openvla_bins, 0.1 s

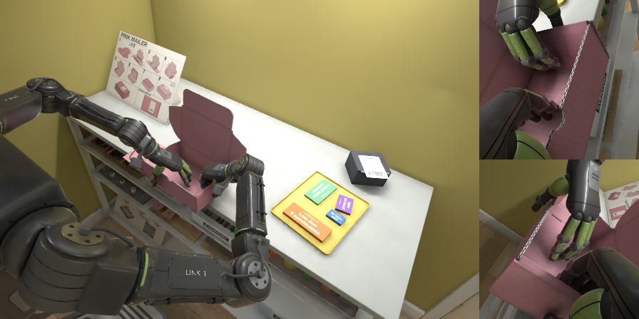R -94 104 936, -16 68 72, -76 -55 35, 21, tips 15 30 124, 21 65 125, 4 66 125, -13 68 122, -28 65 109. L -232 80 969, -12 75 65, -98 0 -18, 96, tips 16 8 123, 21 -104 125, 4 -102 127, -13 -107 122, -28 -103 103. Base. Camera 1565, 7 -74 -67

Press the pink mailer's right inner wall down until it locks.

128 128 128 128 128 128 14 128 128 128 128 128 128 128 127 128 128 128 128 128 127 128 128 128 128 128 128 128 254 128 128 128 128 128 128 128 127 128 128 128 128 128 128 128 128 128 128
